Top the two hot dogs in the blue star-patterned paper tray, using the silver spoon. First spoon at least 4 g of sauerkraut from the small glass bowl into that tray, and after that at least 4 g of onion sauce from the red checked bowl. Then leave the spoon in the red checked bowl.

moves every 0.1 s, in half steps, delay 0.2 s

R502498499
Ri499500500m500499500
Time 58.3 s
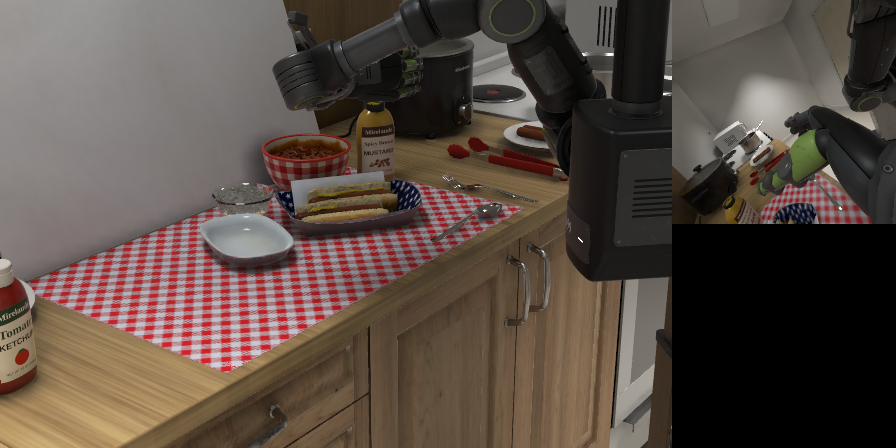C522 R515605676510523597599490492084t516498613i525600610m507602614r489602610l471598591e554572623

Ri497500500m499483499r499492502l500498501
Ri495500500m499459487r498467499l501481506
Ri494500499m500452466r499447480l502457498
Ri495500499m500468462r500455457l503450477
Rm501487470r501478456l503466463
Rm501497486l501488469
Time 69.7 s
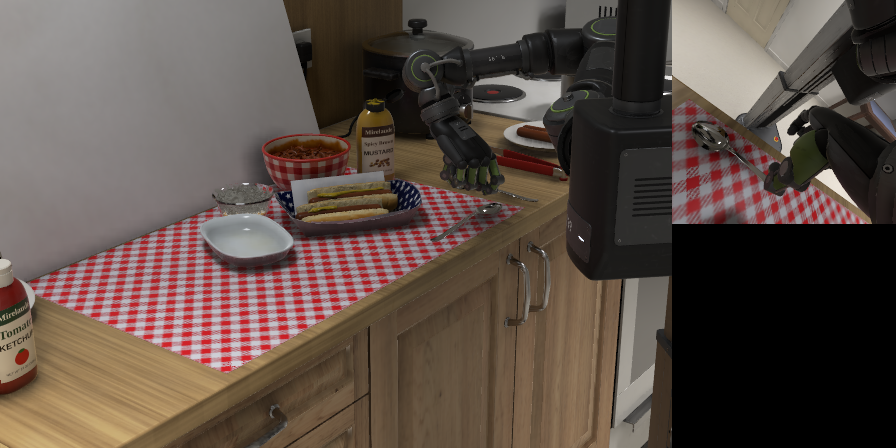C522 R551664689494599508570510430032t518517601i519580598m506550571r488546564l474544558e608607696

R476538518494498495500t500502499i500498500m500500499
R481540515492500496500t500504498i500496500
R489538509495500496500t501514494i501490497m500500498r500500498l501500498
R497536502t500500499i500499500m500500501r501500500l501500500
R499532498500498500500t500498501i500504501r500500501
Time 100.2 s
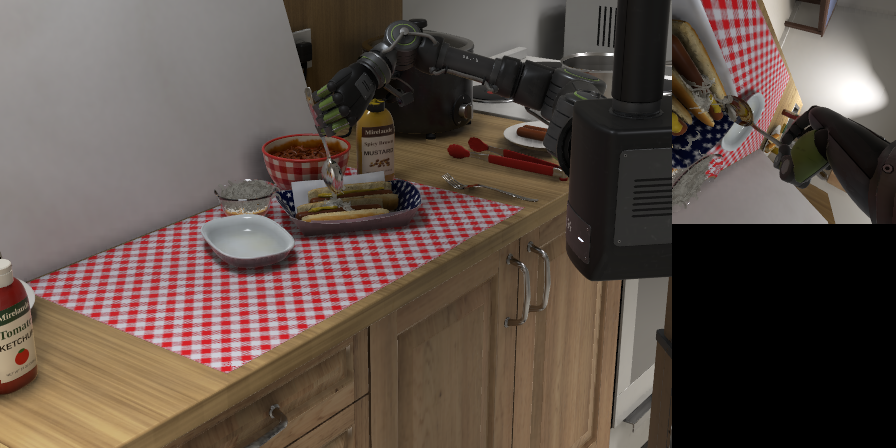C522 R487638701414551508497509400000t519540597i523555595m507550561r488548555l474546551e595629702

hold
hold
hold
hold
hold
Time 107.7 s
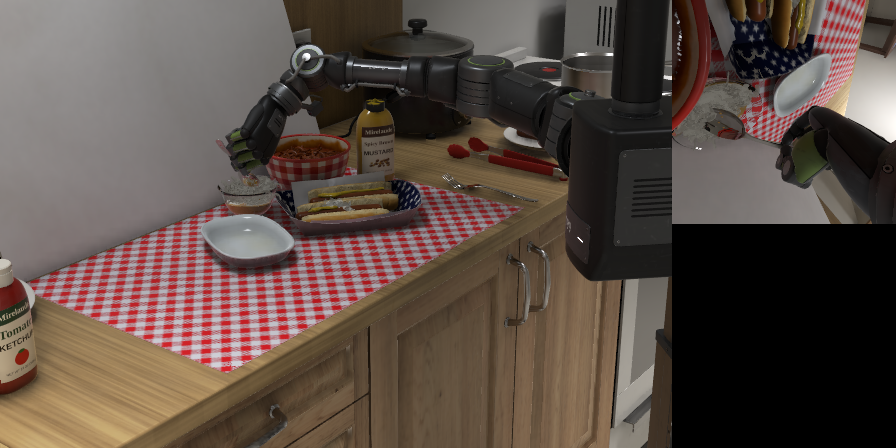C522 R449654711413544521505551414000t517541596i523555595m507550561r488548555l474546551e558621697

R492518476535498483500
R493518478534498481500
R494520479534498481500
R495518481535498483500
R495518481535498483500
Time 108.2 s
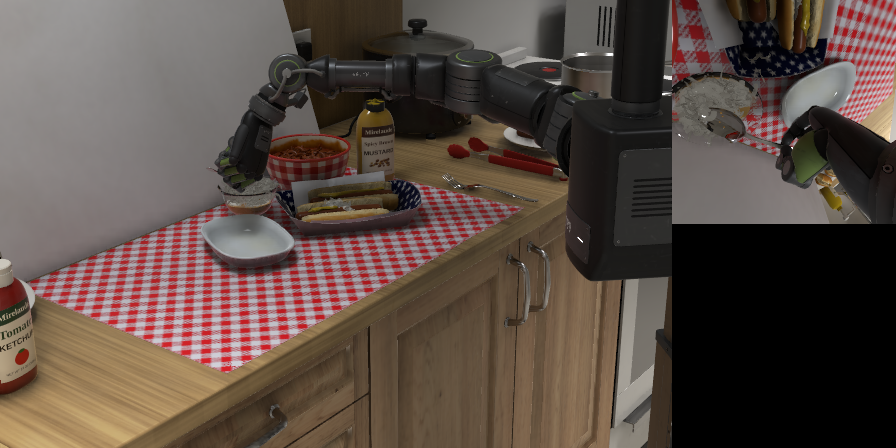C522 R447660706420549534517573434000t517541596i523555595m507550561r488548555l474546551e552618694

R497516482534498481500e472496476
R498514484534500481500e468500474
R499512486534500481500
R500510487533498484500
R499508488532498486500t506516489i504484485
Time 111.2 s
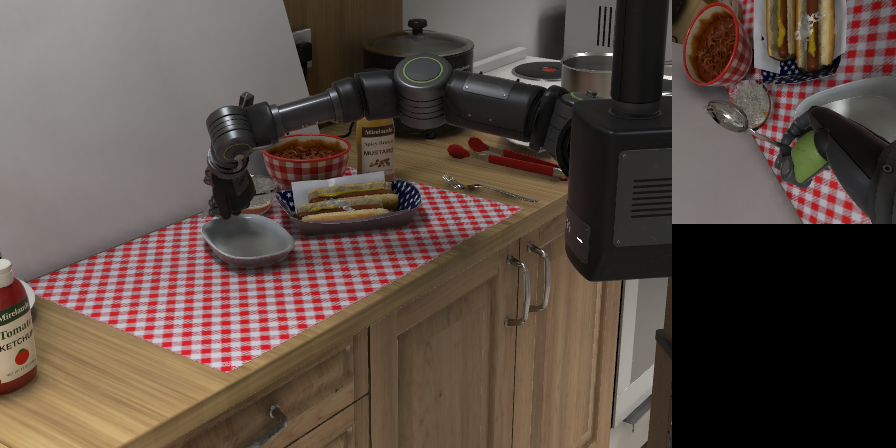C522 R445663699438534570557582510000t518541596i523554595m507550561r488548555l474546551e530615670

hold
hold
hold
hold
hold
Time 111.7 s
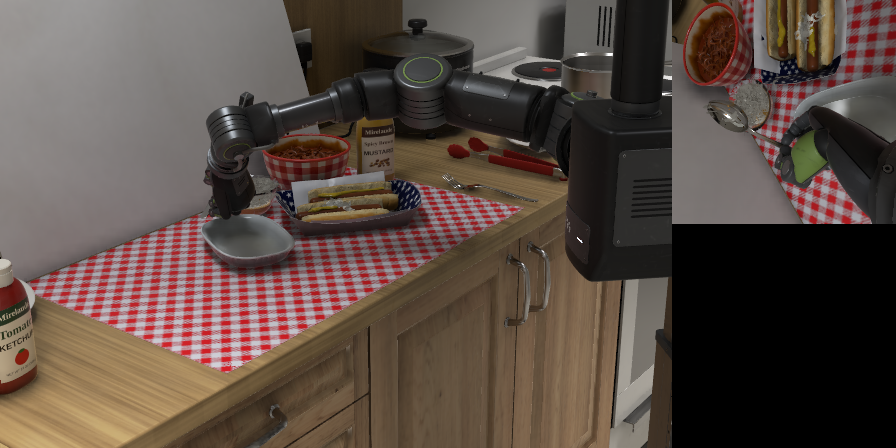C522 R445663699438534570557582510000t518541596i523554595m507550561r488548555l474546551e530615670

hold
hold
hold
hold
Rt506517490i504485484
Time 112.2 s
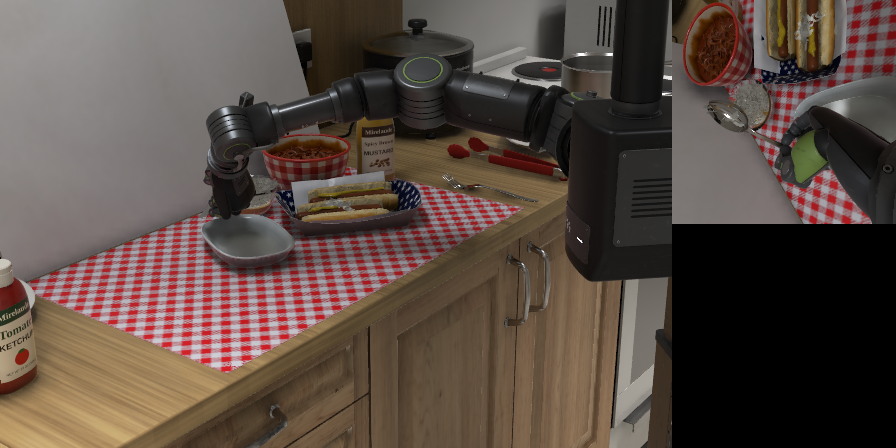C522 R445663699438534570557582510000t518541596i523554595m507550561r488548555l474546551e530615670

hold
hold
hold
hold
hold
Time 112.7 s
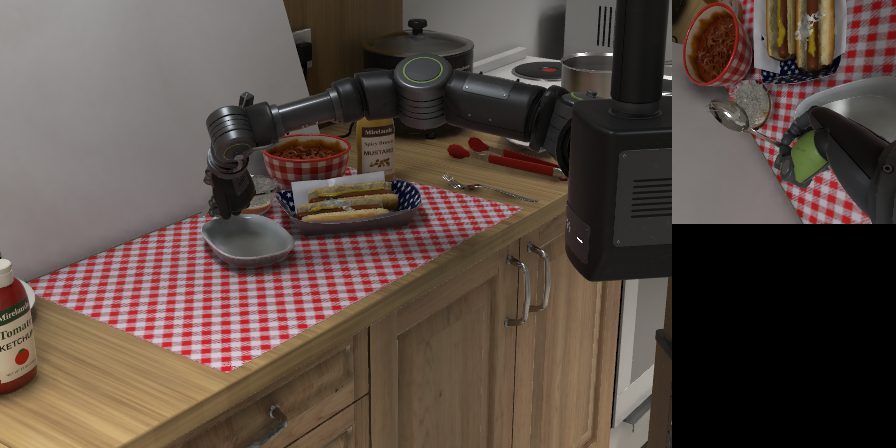C522 R445663699438534570557582510000t518541596i523554595m507550561r488548555l474546551e530615670

hold
hold
hold
hold
hold
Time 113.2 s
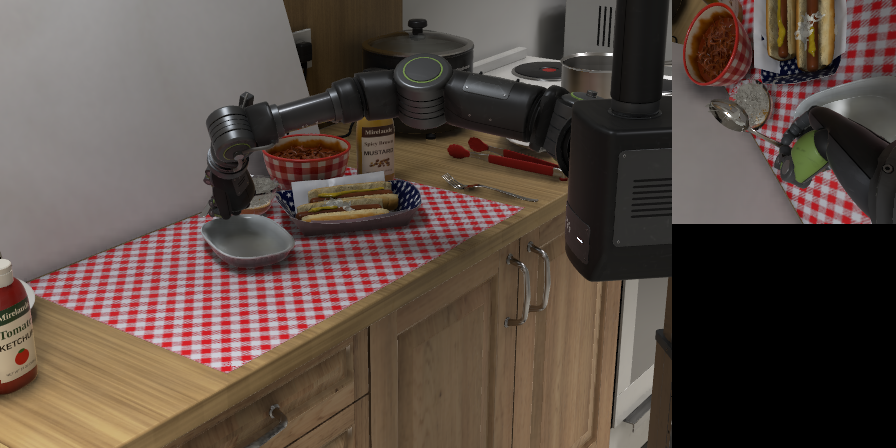C522 R445663699438534570557582510000t518541596i523554595m507550561r488548555l474546551e530615670

hold
hold
hold
hold
hold
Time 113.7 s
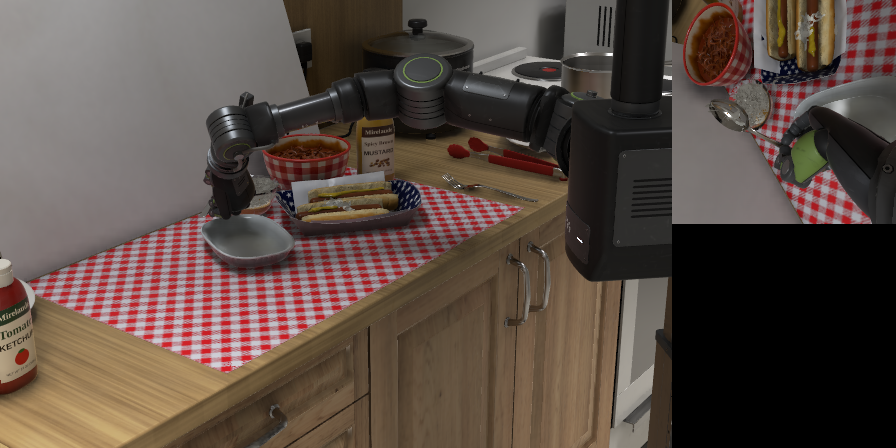C522 R445663699438534570557582510000t518541596i523554595m507550561r488548555l474546551e530615670

hold
hold
hold
hold
hold
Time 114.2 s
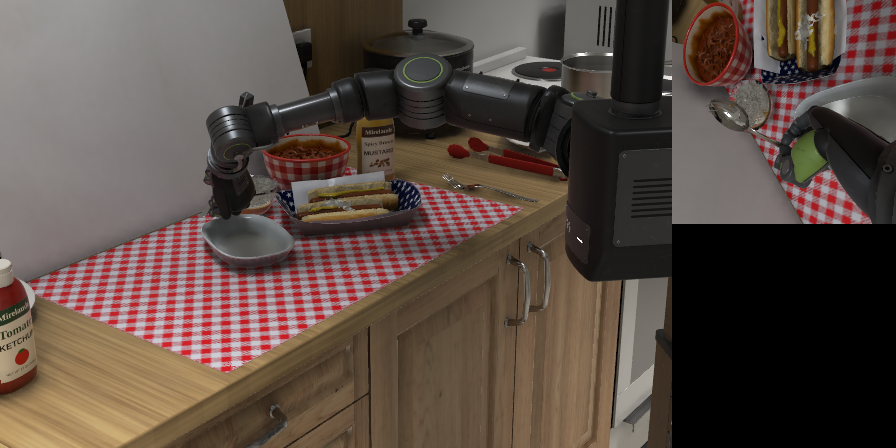C522 R445663699438534570557582510000t518541596i523554595m507550561r488548555l474546551e530615670

hold
hold
hold
hold
hold
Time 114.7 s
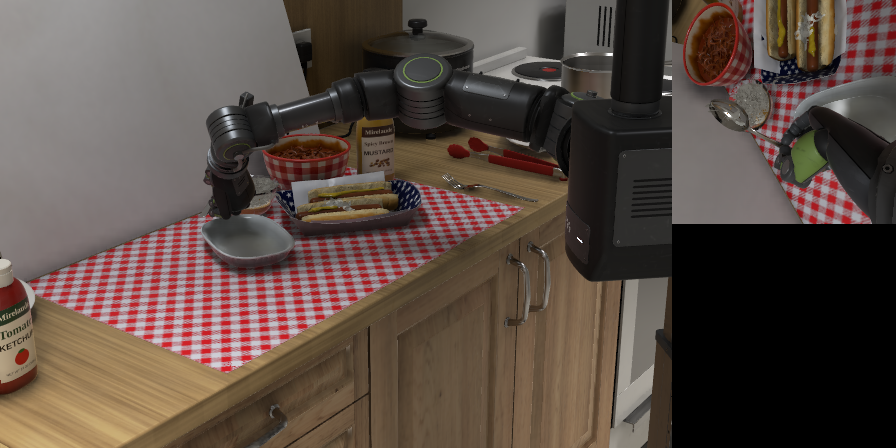C522 R445663699438534570557582510000t518541596i523554595m507550561r488548555l474546551e530615670

hold
hold
hold
hold
hold
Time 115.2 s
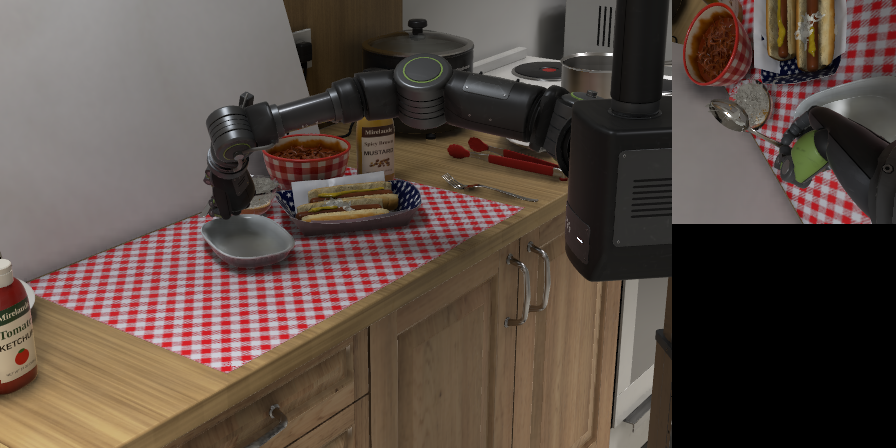C522 R445663699438534570557582510000t518541596i523554595m507550561r488548555l474546551e530615670

hold
hold
hold
hold
hold
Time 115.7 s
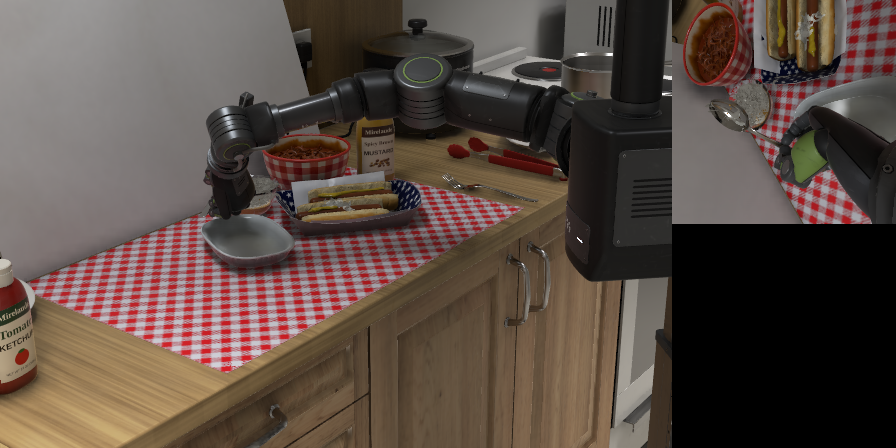C522 R445663699438534570557582510000t518541596i523554595m507550561r488548555l474546551e530615670

hold
hold
hold
hold
hold
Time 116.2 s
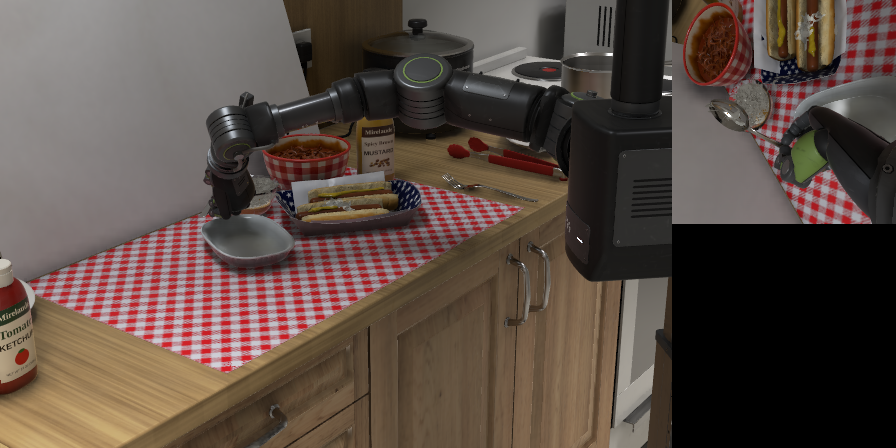C522 R445663699438534570557582510000t518541596i523554595m507550561r488548555l474546551e530615670

hold
hold
hold
hold
hold
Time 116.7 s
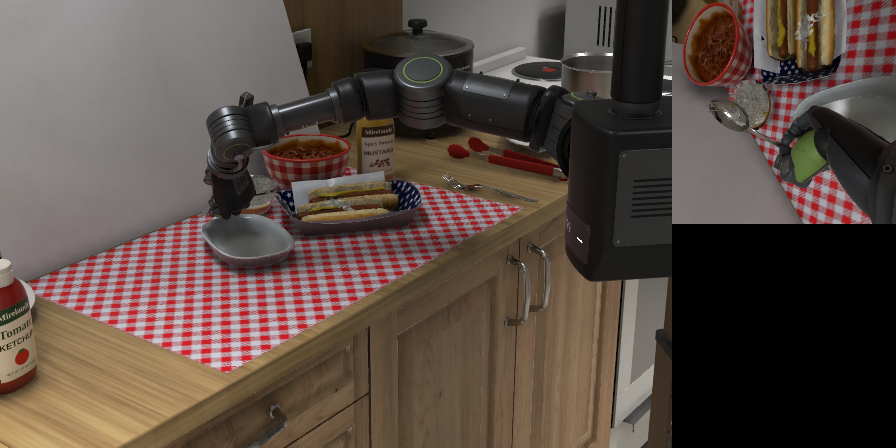C522 R445663699438534570557582510000t518541596i523554595m507550561r488548555l474546551e530615670

Rt506516490i504484483
hold
hold
hold
hold
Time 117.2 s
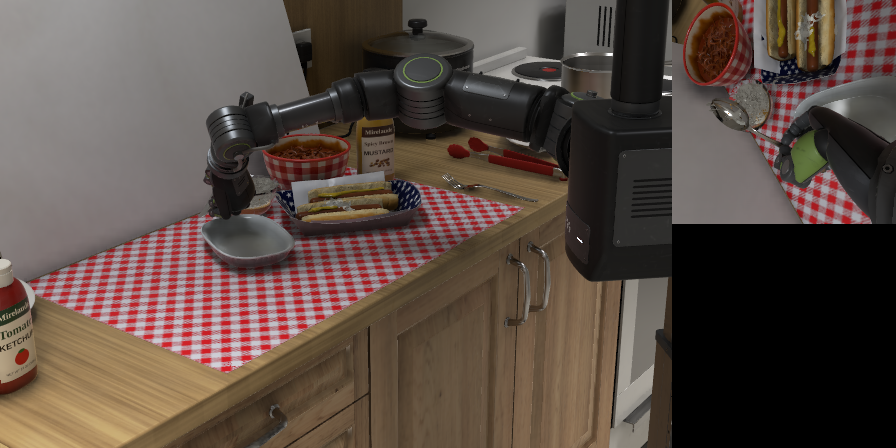C522 R445663699438534570557582510000t518540596i523554595m507550561r488548555l474546551e530615670

hold
hold
hold
hold
hold
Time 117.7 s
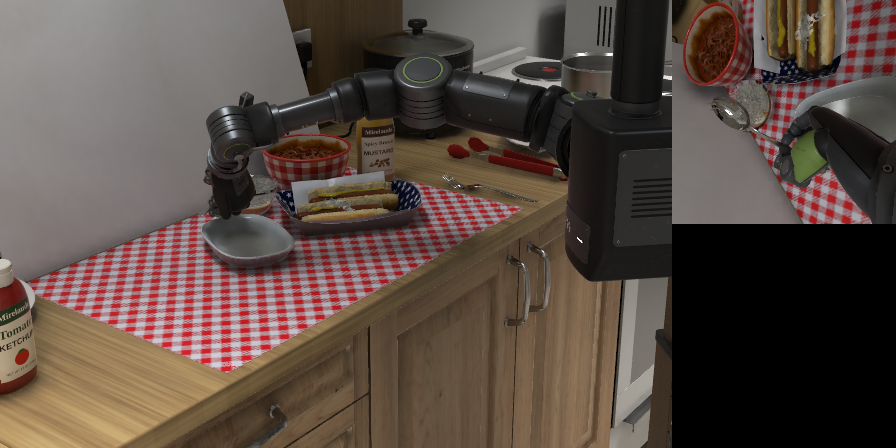C522 R445663699438534570557582510000t518540596i523554595m507550561r488548555l474546551e530615670

hold
hold
hold
hold
hold
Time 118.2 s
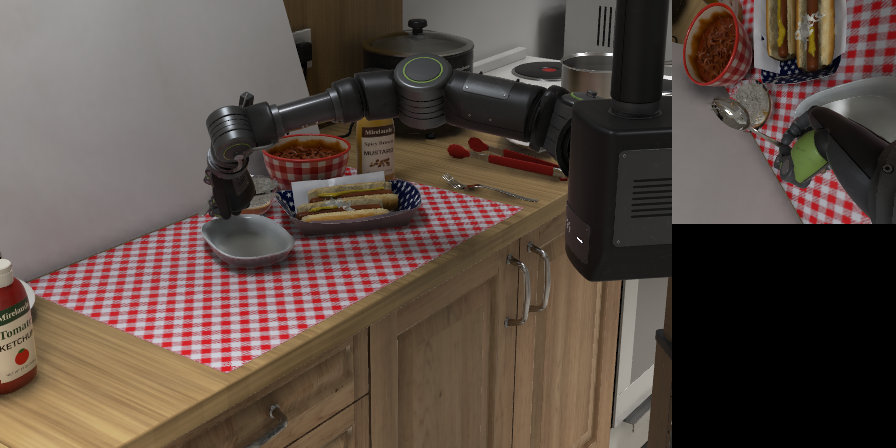C522 R445663699438534570557582510000t518540596i523554595m507550561r488548555l474546551e530615670

hold
hold
hold
hold
hold
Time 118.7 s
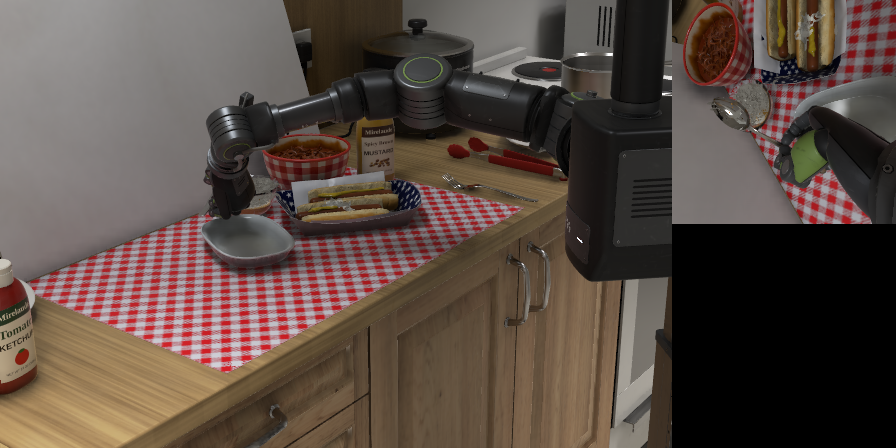C522 R445663699438534570557582510000t518540596i523554595m507550561r488548555l474546551e530615670

hold
hold
hold
hold
hold
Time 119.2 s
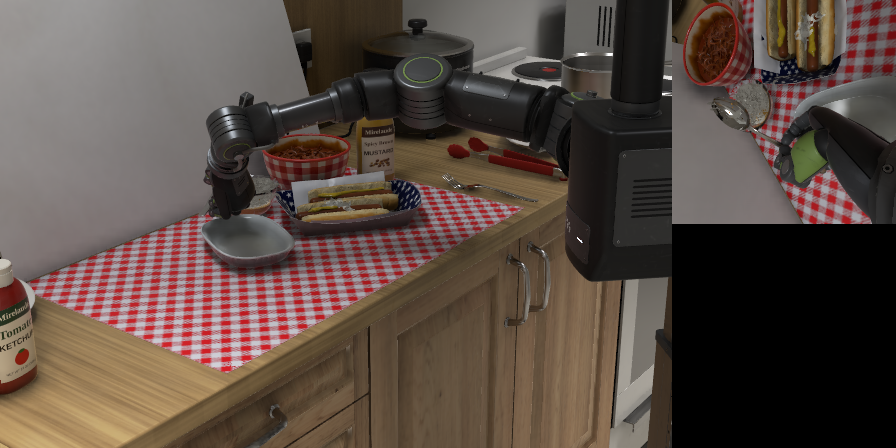C522 R445663699438534570557582510000t518540596i523554595m507550561r488548555l474546551e530615670

Rt506516491
hold
hold
hold
hold
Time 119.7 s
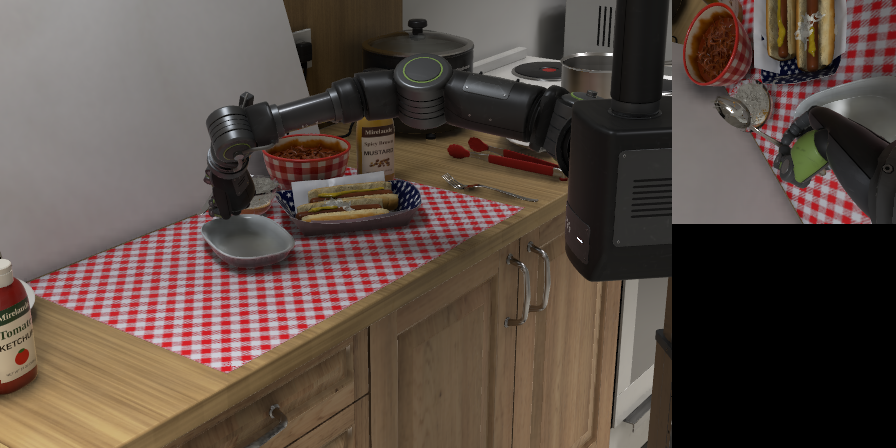C522 R445663699438534570557582510000t519540597i523554595m507550561r488548555l474546551e530615670

hold
hold
hold
hold
hold
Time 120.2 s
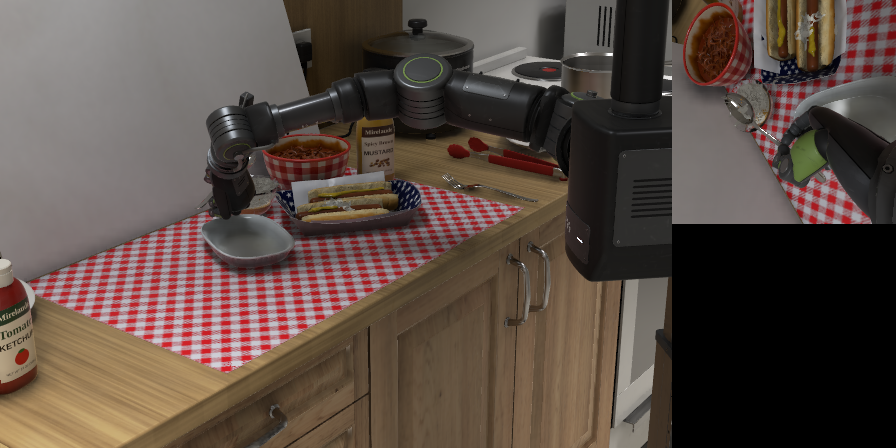C522 R445663699438534570557582510000t520540597i523554595m507550561r488548555l474546551e530615670

hold
hold
hold
hold
hold
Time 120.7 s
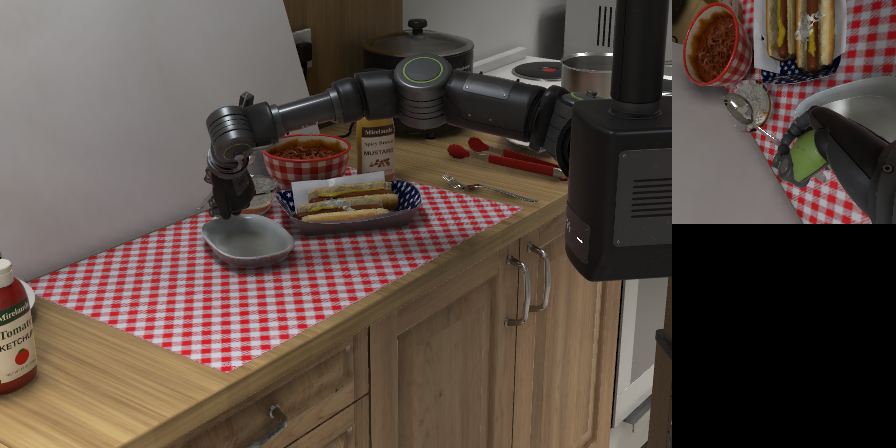C522 R445663699438534570557582510000t520540597i523554595m507550561r488548555l474546551e530615670

hold
hold
hold
hold
hold
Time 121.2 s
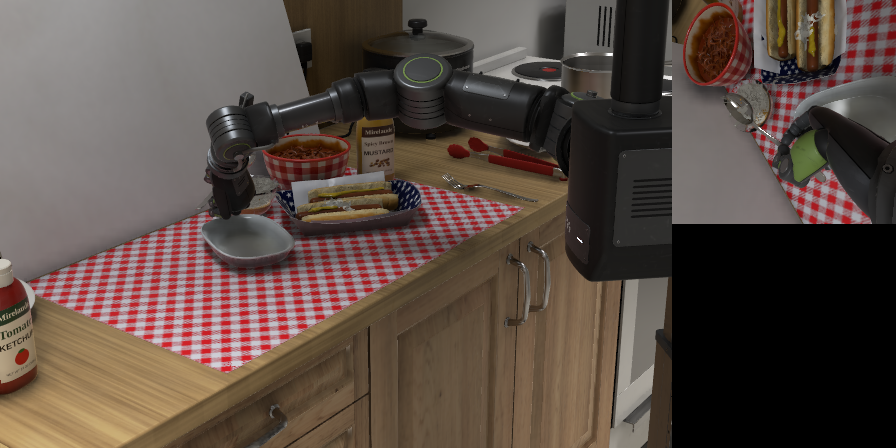C522 R445663699438534570557582510000t520540597i523554595m507550561r488548555l474546551e530615670

hold
hold
hold
hold
hold
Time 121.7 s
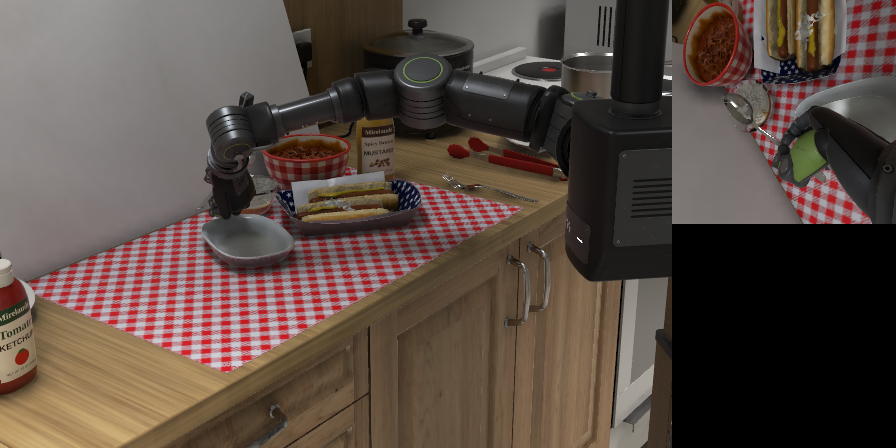C522 R445663699438534570557582510000t520540597i523554595m507550561r488548555l474546551e530615670

hold
hold
hold
hold
hold
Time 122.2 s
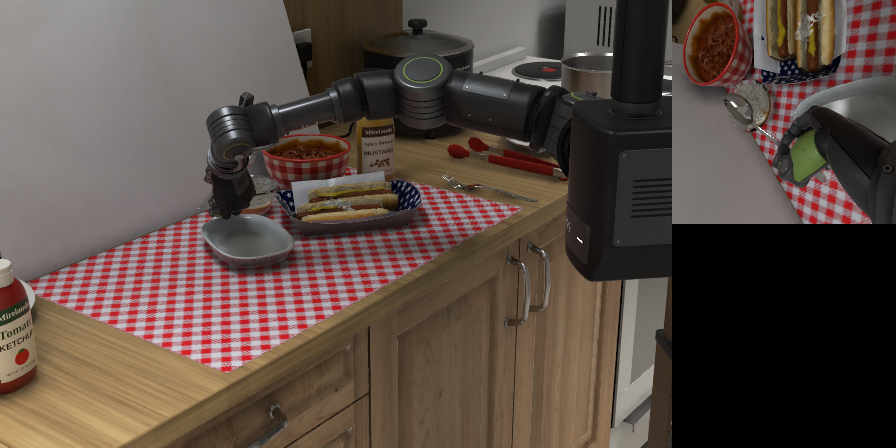C522 R445663699438534570557582510000t520540597i523554595m507550561r488548555l474546551e530615670

hold
hold
hold
hold
hold
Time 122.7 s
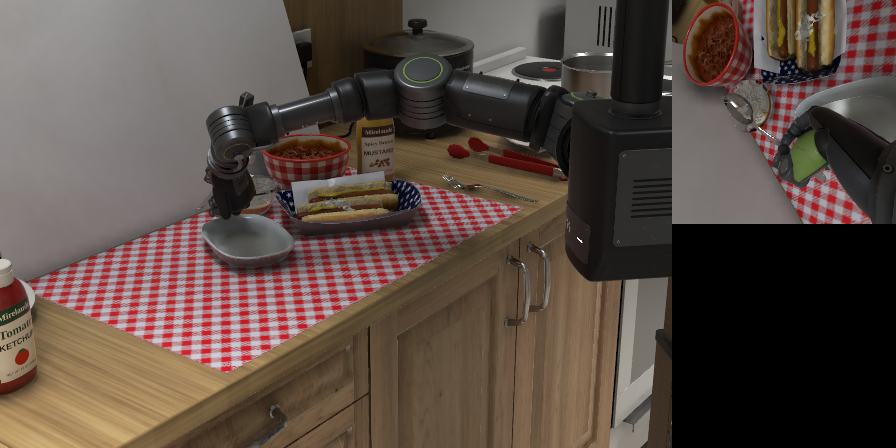C522 R445663699438534570557582510000t520540597i523554595m507550561r488548555l474546551e530615670

hold
hold
hold
Rt503516491
hold
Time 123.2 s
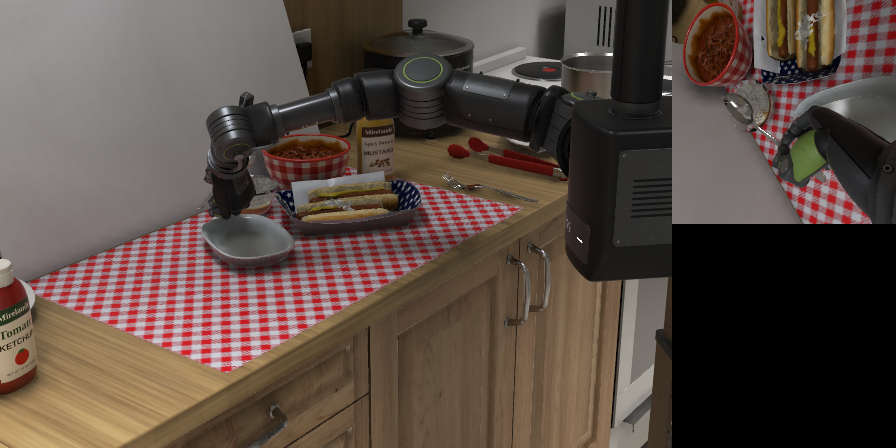C522 R445663699438534570557582510000t520540597i523554595m507550561r488548555l474546551e530615670

hold
hold
hold
hold
hold
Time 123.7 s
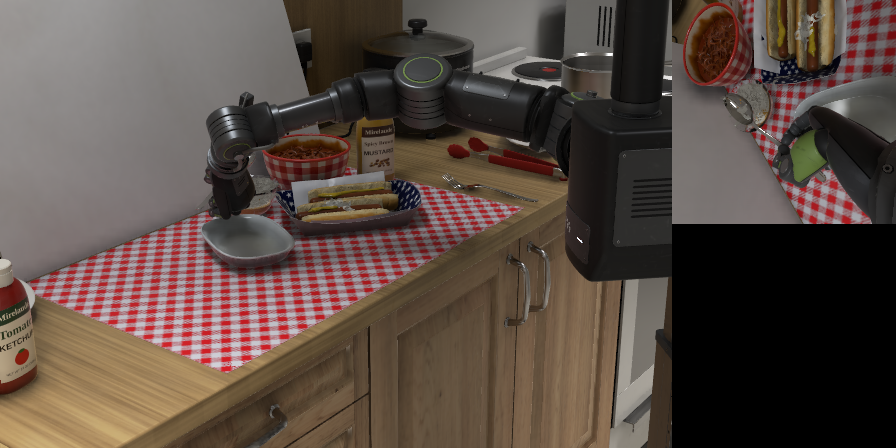C522 R445663699438534570557582510000t520540597i523554595m507550561r488548555l474546551e530615670

hold
hold
hold
hold
hold
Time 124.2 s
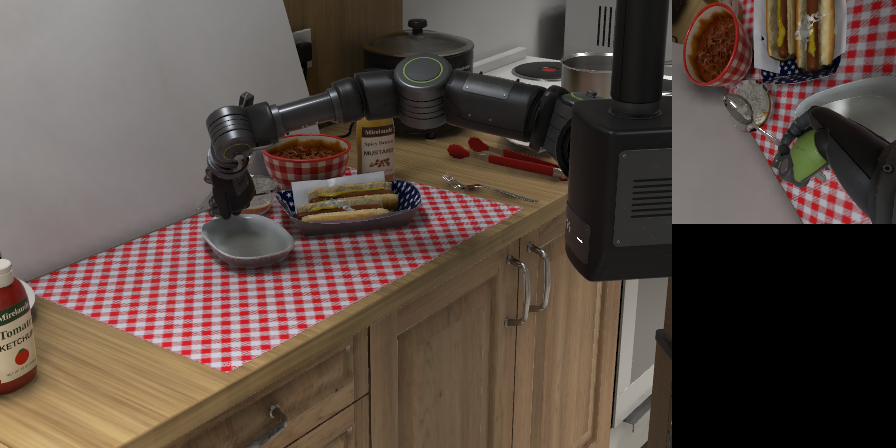C522 R445663699438534570557582510000t520540597i523554595m507550561r488548555l474546551e530615670

hold
hold
hold
hold
hold
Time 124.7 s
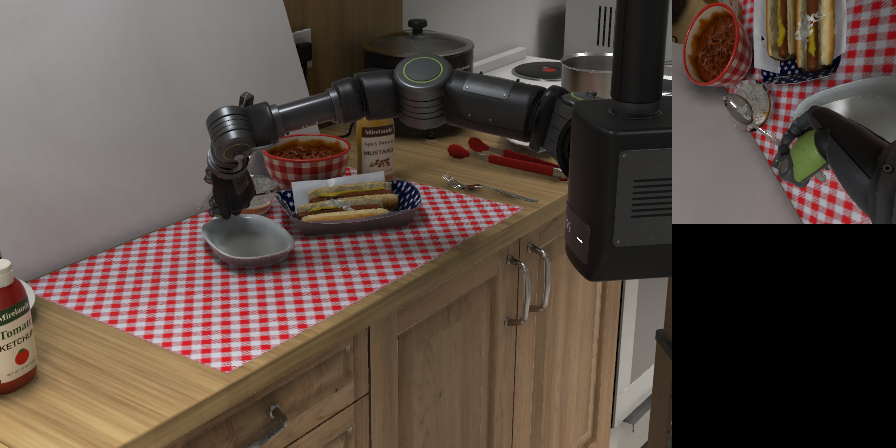C522 R445663699438534570557582510000t520540597i523554595m507550561r488548555l474546551e530615670

hold
hold
hold
hold
hold
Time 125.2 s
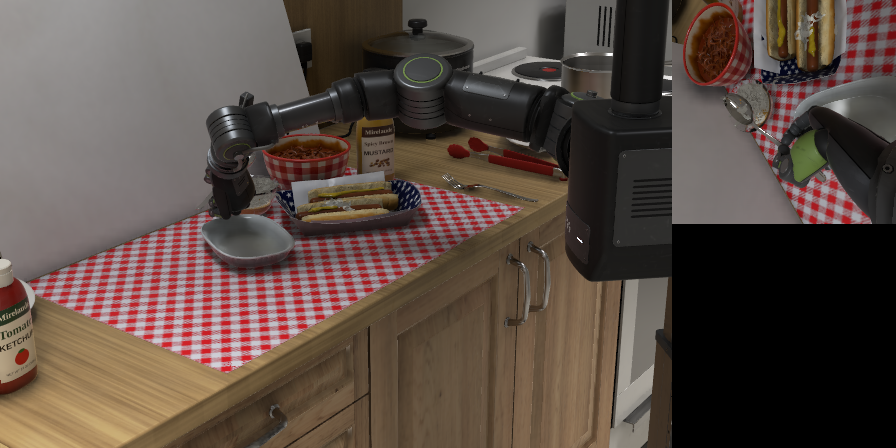C522 R445663699438534570557582510000t520540597i523554595m507550561r488548555l474546551e530615670

hold
hold
hold
hold
hold
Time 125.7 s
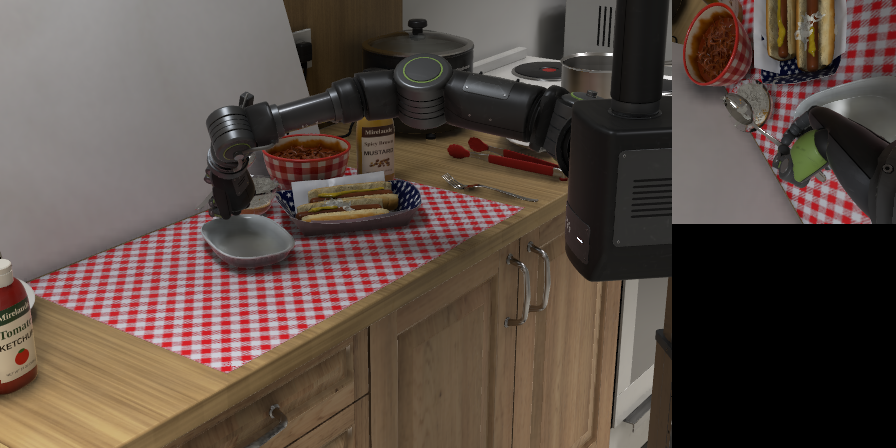C522 R445663699438534570557582510000t520540597i523554595m507550561r488548555l474546551e530615670

hold
Rt502516491
hold
hold
hold
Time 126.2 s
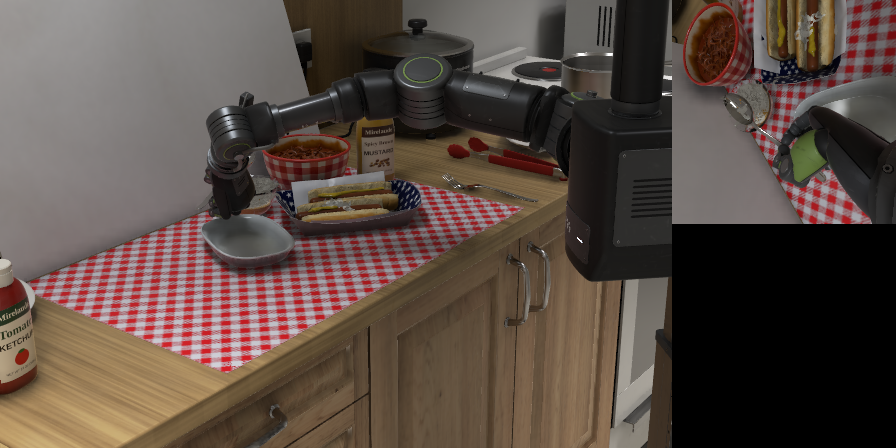C522 R445663699438534570557582510000t520540597i523554595m507550561r488548555l474546551e530615670

hold
hold
hold
hold
hold
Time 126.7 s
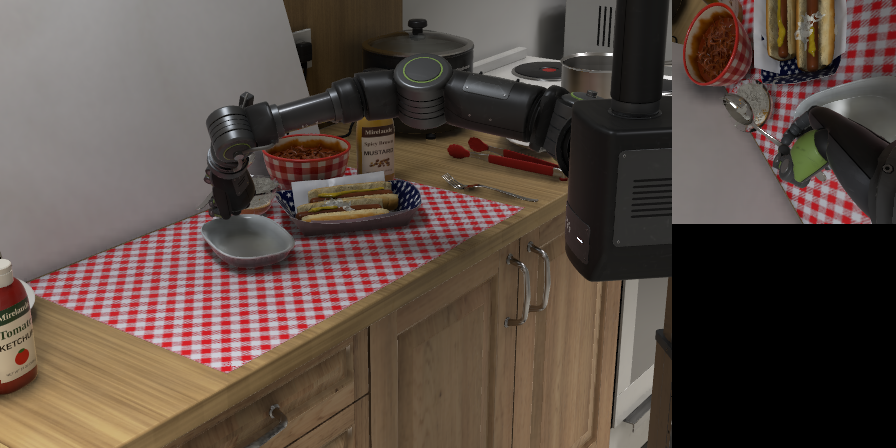C522 R445663699438534570557582510000t520540597i523554595m507550561r488548555l474546551e530615670

hold
hold
hold
hold
hold
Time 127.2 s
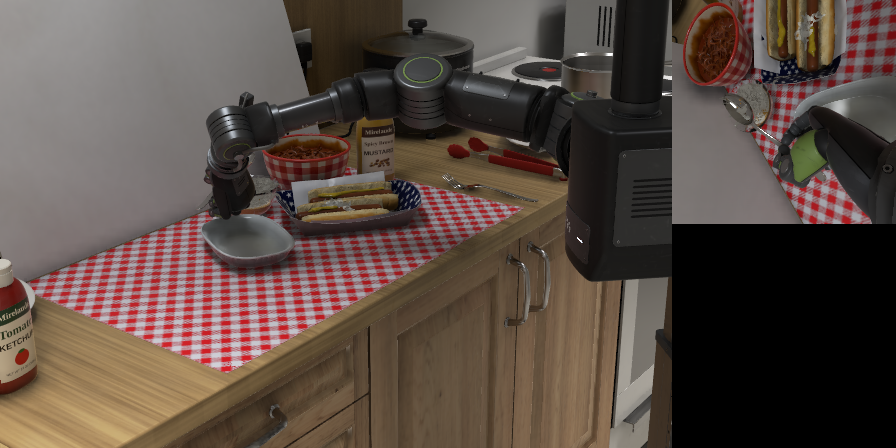C522 R445663699438534570557582510000t520540597i523554595m507550561r488548555l474546551e530615670

hold
hold
hold
hold
hold
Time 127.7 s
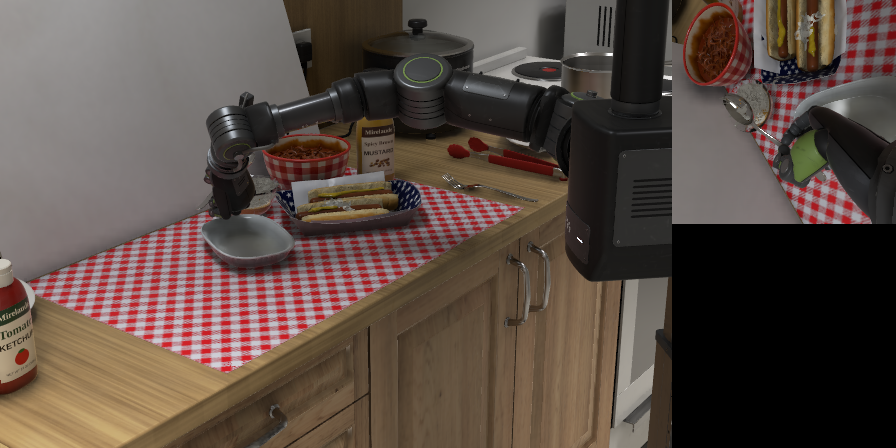C522 R445663699438534570557582510000t520540597i523554595m507550561r488548555l474546551e530615670

hold
hold
hold
hold
hold
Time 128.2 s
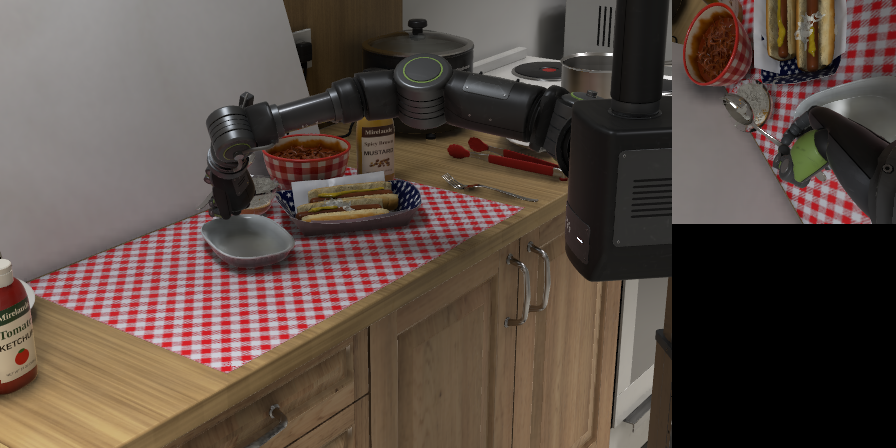C522 R445663699438534570557582510000t520540597i523554595m507550561r488548555l474546551e530615670

R499482496488502507500
R494466492473502514500
R492456493466502519500
R493456498466502519500
R493458501466504519500
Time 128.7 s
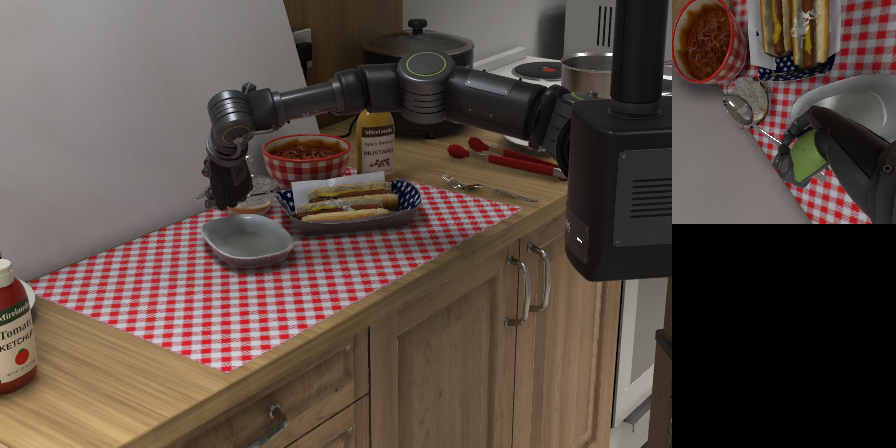C522 R443659698436539566552586500000t520540597i523554595m507550561r488548555l474546551e532613671

R494460502465504520500
R495462504465504520500
R496464505466504519500
R499464508468506520500
R499466511468508520500
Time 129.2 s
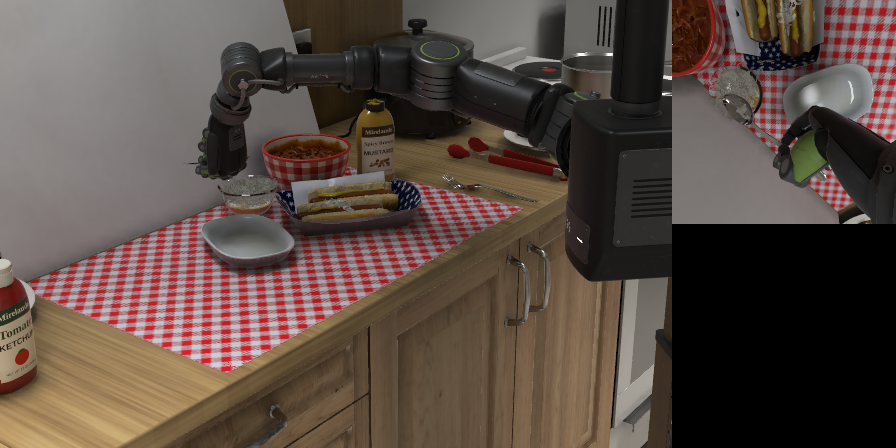C522 R441650698431546556536589471000t520540597i523554595m507550561r488548555l474546551e536610677

R501470514468508520500
R502472516468506520500
R502474516468506520500
R503476518468508520500
R506480521469510522500
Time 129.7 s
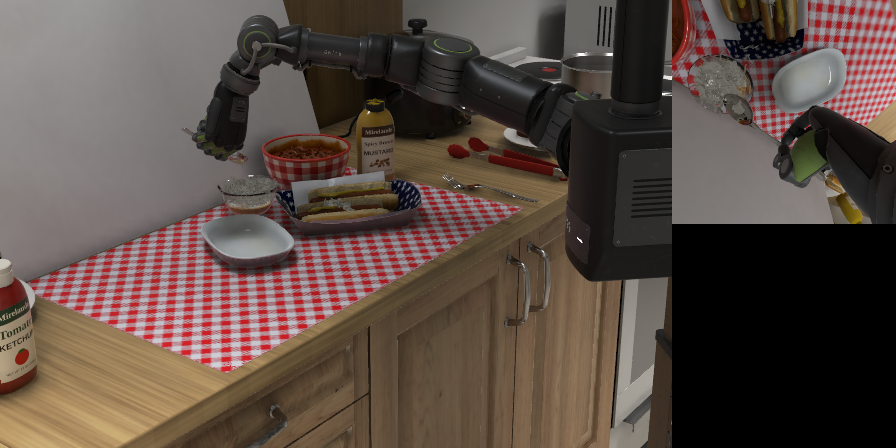C522 R441643702426549546518581444000t520540597i523554595m507550561r488548555l474546551e541610683

R507484522469510522500
R510488523469510522500
R510490523470510520500
R512492526472510522500
R514494525470510523500
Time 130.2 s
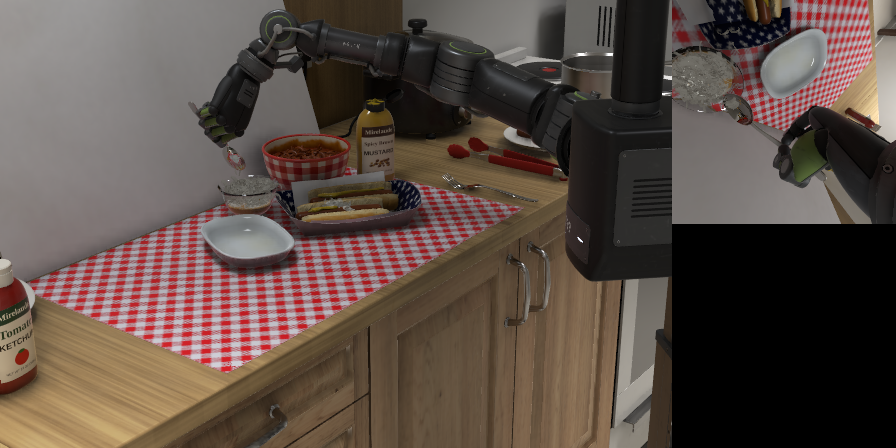C522 R442639707421546539499563423000t520540597i523554595m507550561r488548555l474546551e547613689

R516500523471510525500
R516504523473512524500
R517508525473514524500
R517516525473516521500
R514526522473518518500
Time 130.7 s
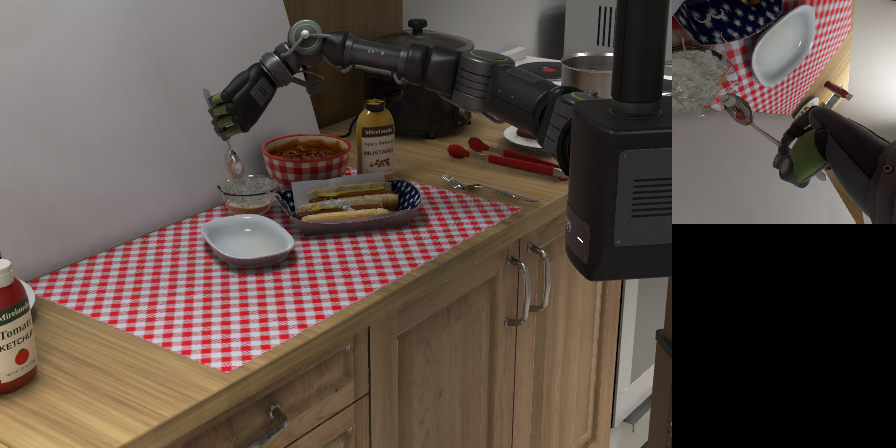C522 R444639714416539537479539410000t519540597i523554595m507550561r488548555l474546551e557618696

R512532519477516516500
R508534514483510508500
R506530511488504504500
R503526508491502502500
R501526504493502501500
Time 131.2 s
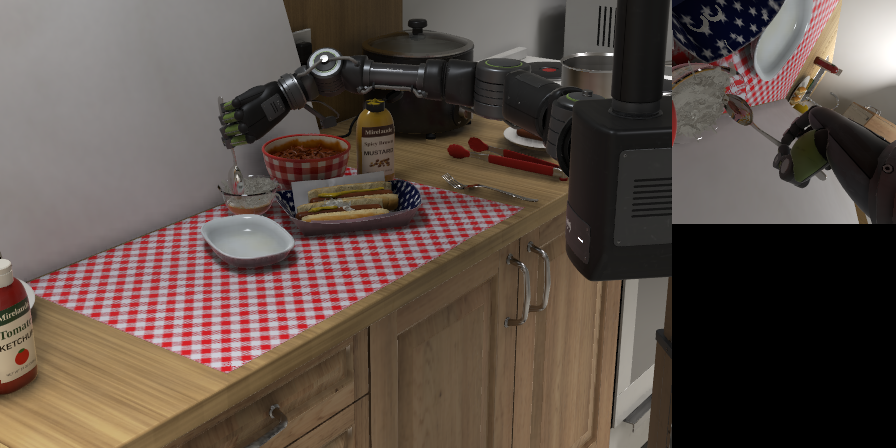C522 R447646720416536540464518408000t519540597i523554595m507550561r488548555l474546551e565623700

R491520502486502498500
R483512498478502497500
R478504494476502498500
R479502489478504502500
R482500483484504502500
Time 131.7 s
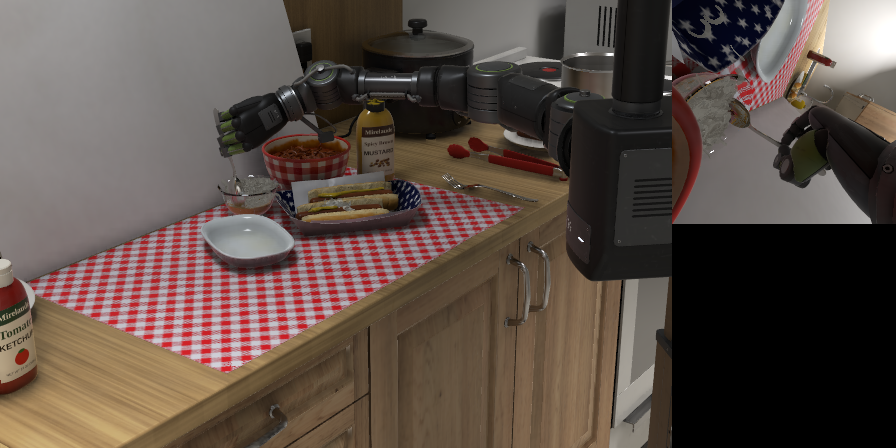C522 R445651721417542536463505407000t519540597i523554595m507550561r488548555l474546551e562624699

R484498479490504503500
R484496479494502502500
R483498478494502502500
R484498479
R484498477
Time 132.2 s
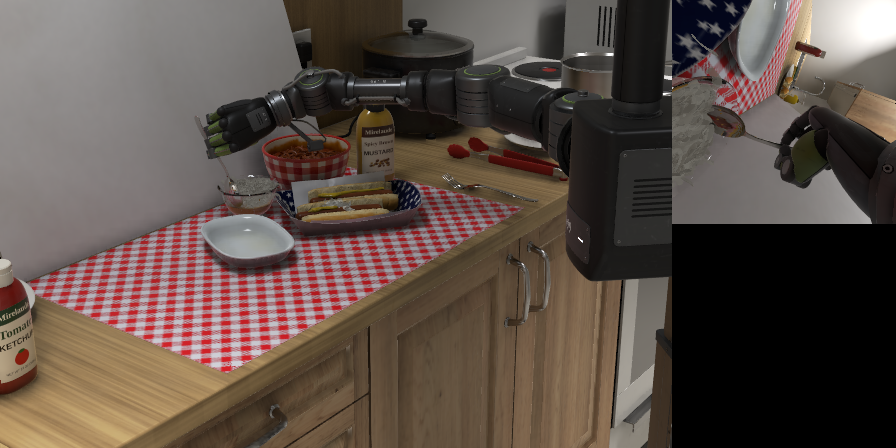C522 R440652717417545533460494408000t518540597i523554595m507550561r488548555l474546551e557624696

R487498477498500501500e489508493
R487498480499500498500e487506493
R492498486e492504493
hold
hold
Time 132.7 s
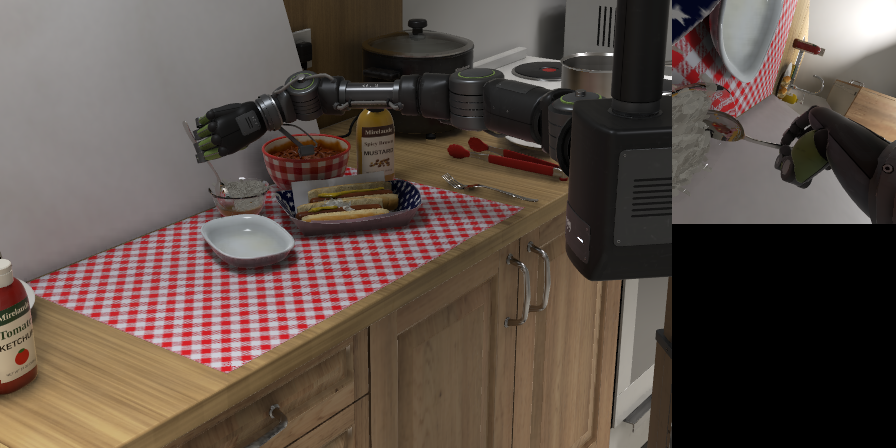C522 R436652712417546533460493409000t517540597i523554595m507550561r488548555l474546551e554625695

hold
hold
hold
hold
hold
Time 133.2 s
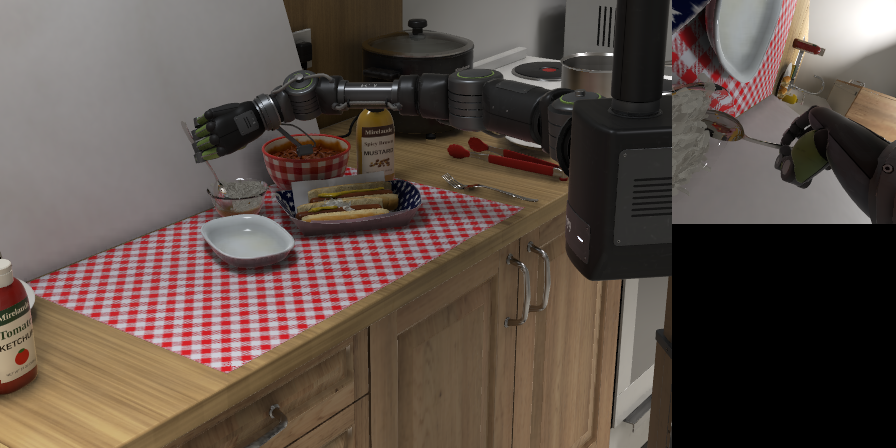C522 R436652712417545533460493409000t517540597i523554595m507550561r488548555l474546551e554626695

hold
hold
hold
hold
hold
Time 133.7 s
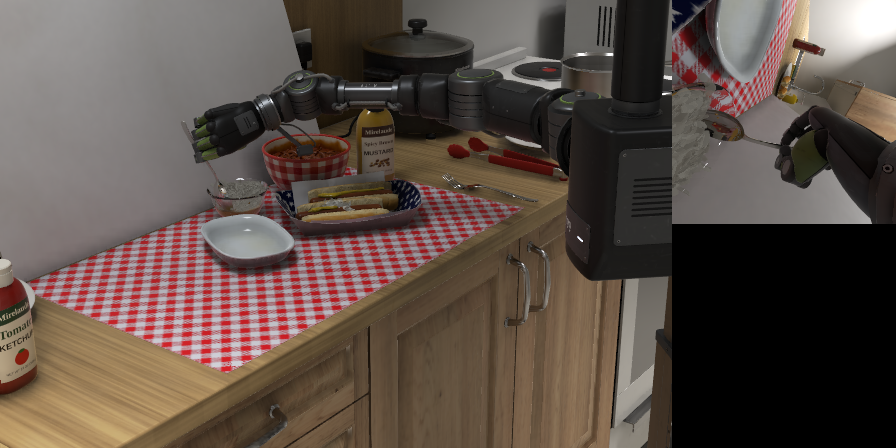C522 R436652712417546533460493409000t517540597i523554595m507550561r488548555l474546551e554626695

hold
R503498498
hold
hold
hold
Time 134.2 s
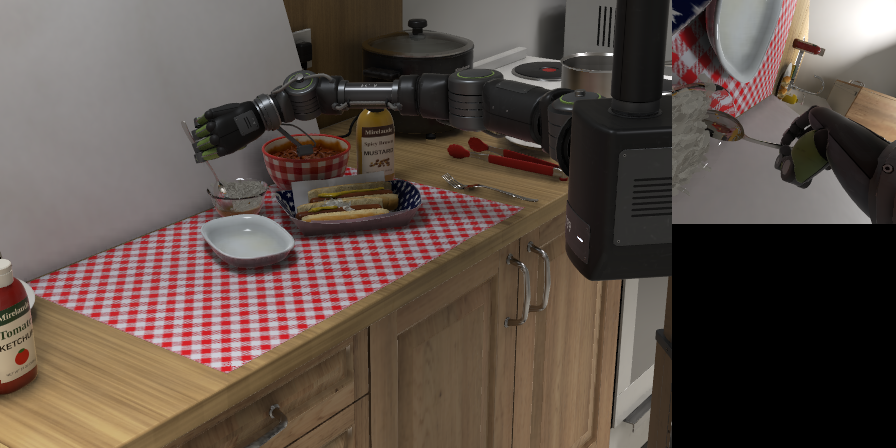C522 R436652712417545533460493409000t517540597i523554595m507550561r488548555l474546551e554626695

hold
hold
hold
hold
hold
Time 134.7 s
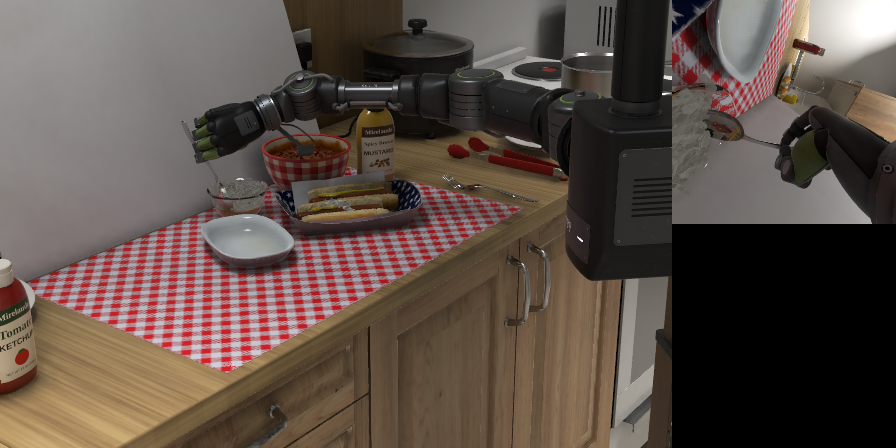C522 R436652712417546533460493409000t517540597i523554595m507550561r488548555l474546551e554626695

hold
hold
hold
hold
hold
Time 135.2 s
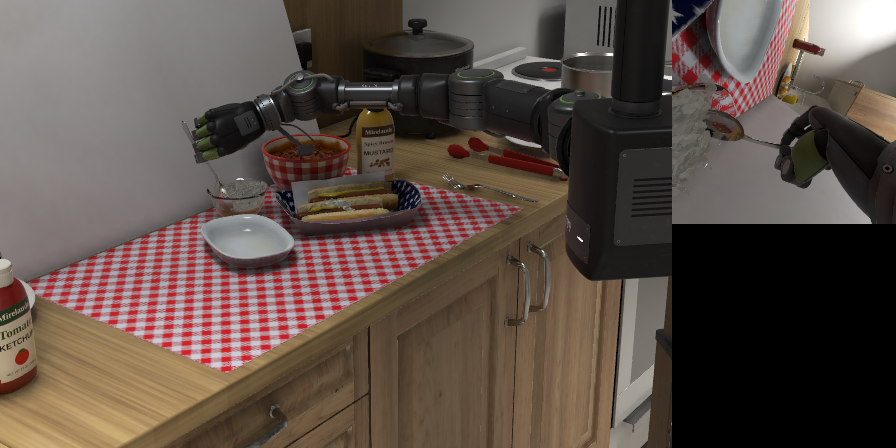C522 R436652712417546533460493409000t517540597i523554595m507550561r488548555l474546551e554626695

hold
hold
hold
hold
hold
